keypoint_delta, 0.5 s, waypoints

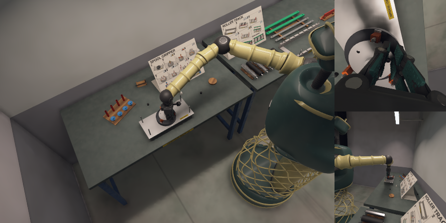R -122 1332 844, 0 100 0, -6 0 -100, 14. Base. Camera 2289, -9 83 55, 99 11 0

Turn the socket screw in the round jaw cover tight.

R496502508482500500520500499 B500500500
